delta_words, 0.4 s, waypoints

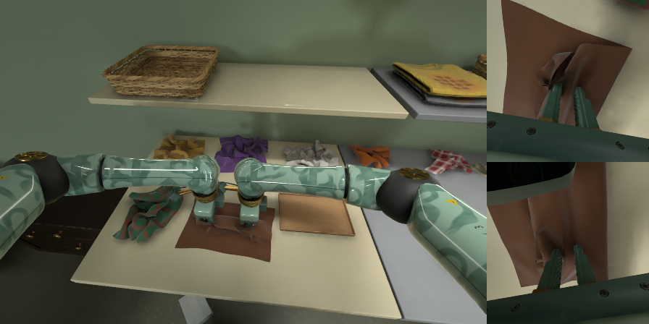R 20 554 287, 0 100 0, 9 0 100, 20. L -100 557 303, 0 100 0, 10 0 100, 20. Base. Head 6 46. Camera 1406, 0 72 70, 100 0 0

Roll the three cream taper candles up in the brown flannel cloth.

R right 2 away 18 tipaway 0 L right 2 away 19 tipaway 0 B500500500
